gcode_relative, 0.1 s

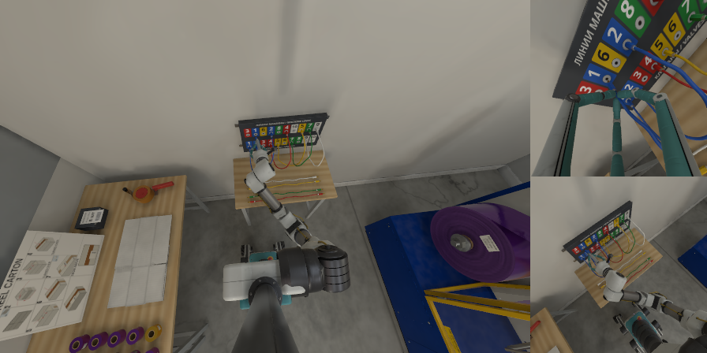R 678 -15 283, 87 9 -48, -48 -5 -88, 5, tips 0 -13 200, 7 -1 196, -7 0 196. Base. Camera 44 -9 1137, 44 -4 -89, -9 -100 0

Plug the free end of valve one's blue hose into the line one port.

G91 G1 X2.5 Y-0.8 Z0.8 A0.0 B0.0 C0.0 S11.0
